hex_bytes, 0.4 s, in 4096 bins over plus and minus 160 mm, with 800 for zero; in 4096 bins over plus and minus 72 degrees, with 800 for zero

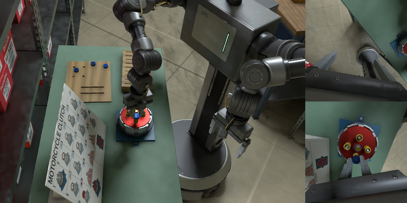R 31 1030 847, 0 100 0, 90 0 44, 23. L 323 858 610, 0 100 0, -62 0 78, 110. Camera 1151, 7 74 67, 100 -9 0

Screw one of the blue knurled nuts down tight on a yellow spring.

8048037F4802803A7AE717FE7FE800800800800000
